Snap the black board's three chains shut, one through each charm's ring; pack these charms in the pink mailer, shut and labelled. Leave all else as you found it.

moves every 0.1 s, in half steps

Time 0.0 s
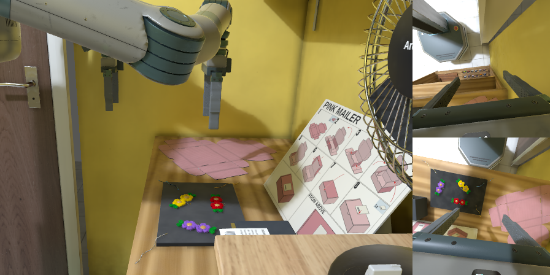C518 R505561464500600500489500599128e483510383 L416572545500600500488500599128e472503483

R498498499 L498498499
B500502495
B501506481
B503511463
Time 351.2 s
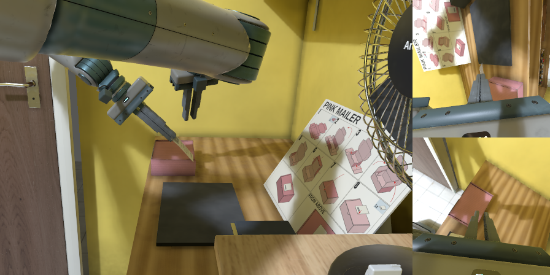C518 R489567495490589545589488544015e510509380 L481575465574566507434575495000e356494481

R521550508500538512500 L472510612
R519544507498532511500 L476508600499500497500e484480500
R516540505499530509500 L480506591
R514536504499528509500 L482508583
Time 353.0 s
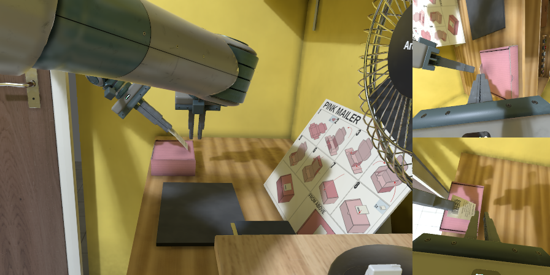C518 R495583498496588547600500508015e506519381 L474578499576564506436577495000e357482480

hold
R500498496
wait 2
L499514497
L498532499
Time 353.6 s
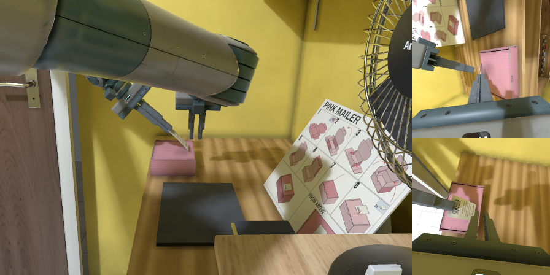C518 R495583498497588547600500508015e506519381 L474579499576564507436577495000e357482480

L489542498
L482544496
L475542494
L475544494
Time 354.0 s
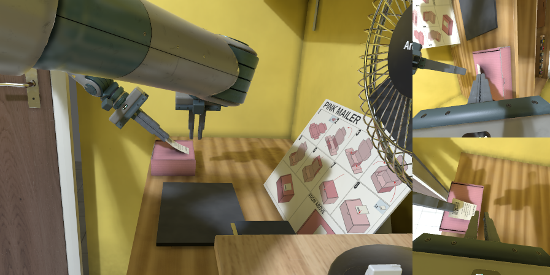C518 R495583498496588547600500508015e506519381 L471587499576564506436577495000e355490481

L480544495
R496500495 L487540494
R480514495 L493528496
R458530493
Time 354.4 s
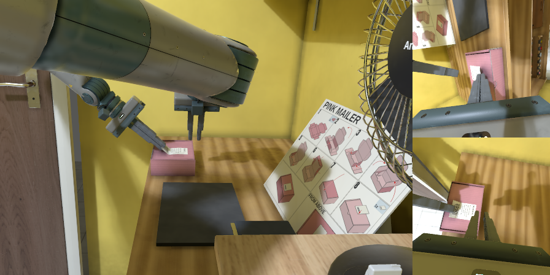C518 R494584498497588547600500508015e506519381 L469593499576564506436577495000e352497481

R441542492
R439546493
R456540495
R474534496
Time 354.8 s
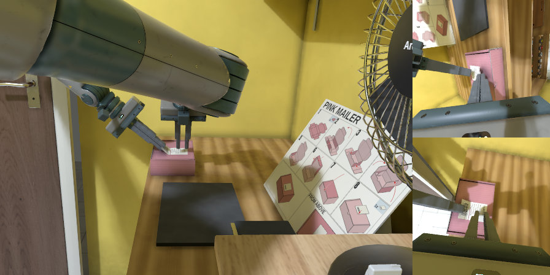C518 R485591497497588547600499508015e503523382 L469593499577564507436577495000e351498481

R491530495
R498528496
hold
R500512496
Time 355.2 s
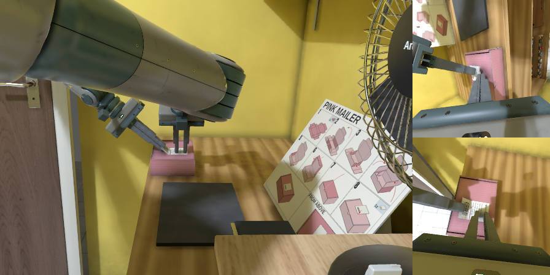C518 R483595497497588548600499508015e502526382 L469593499577564507436577495000e351498481

hold
hold
L500500496499500502514
L503496495
L505492496
